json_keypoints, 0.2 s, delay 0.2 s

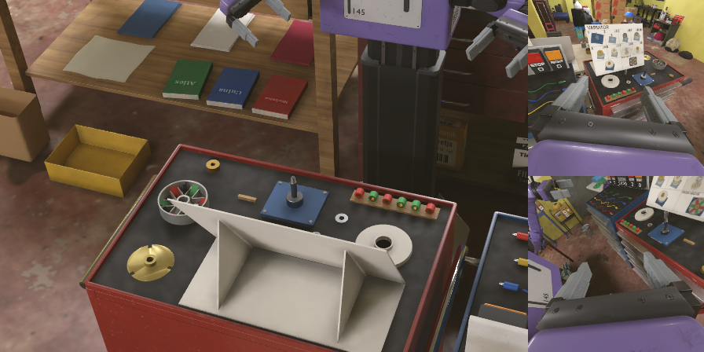R 363 -202 249, 34 84 -43, 87 -46 -20, 94. L 422 315 294, 84 -45 -29, -50 -86 -10, 94. Base. Camera 1939 496 1403, -66 -31 -69, -36 93 -8
{"right": {"points": [322.6, -302.5, 300.4, 314.0, -176.3, 259.8, 412.9, -228.3, 237.3]}, "left": {"points": [321.2, 369.4, 329.2, 394.2, 266.1, 288.5, 450.7, 364.5, 299.7]}, "base": [0.0, 0.0, 0.000]}

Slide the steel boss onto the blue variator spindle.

{"right": {"points": [330.6, -302.4, 298.1, 321.6, -176.2, 257.6, 420.4, -228.2, 234.4]}, "left": {"points": [329.4, 369.4, 326.9, 402.1, 266.1, 285.6, 458.6, 364.5, 296.5]}, "base": [95.4, 0.3, 0.006]}
